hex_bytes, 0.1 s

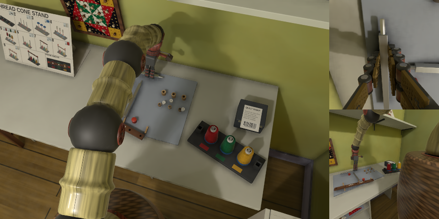R -118 1070 805, -14 99 4, -27 0 -96, 13. Base. Camera 1931, -4 87 49, 100 4 0

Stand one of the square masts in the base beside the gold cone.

8768707487B9857826FE3800800800
